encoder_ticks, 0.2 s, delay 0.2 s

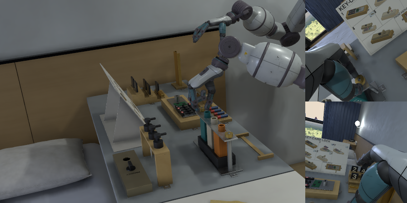R joints 22 38 -19 131 24 -60 47, 611 -134 274, 37 40 -84, 92 0 40, 119, tips 21 -14 152, 30 130 154, 6 130 154. L joints 30 39 -10 103 25 -82 28, 692 417 155, -1 2 -100, -97 -23 1, 6, tips 23 -40 152, 23 -78 154, 9 -55 83. Torso joints 557. Camera 759 1830 737, 8 -93 -36, -99 -5 -10
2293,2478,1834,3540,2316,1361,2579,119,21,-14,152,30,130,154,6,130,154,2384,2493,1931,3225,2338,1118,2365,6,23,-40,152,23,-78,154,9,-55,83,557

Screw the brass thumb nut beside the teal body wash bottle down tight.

2293,2479,1836,3541,2318,1361,2579,119,21,-14,152,30,130,154,6,130,155,2387,2536,1928,3195,2500,1197,2176,0,24,-60,145,27,-56,146,9,-55,79,557
